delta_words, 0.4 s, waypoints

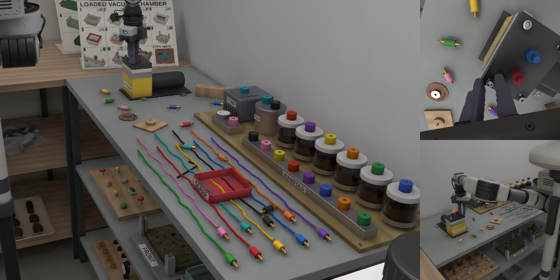R -239 536 1828, 0 100 0, 36 0 93, 16. Base. Camera 680, 2 41 91, 100 -5 0

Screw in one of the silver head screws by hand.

R right 0 ccw 1 close 16
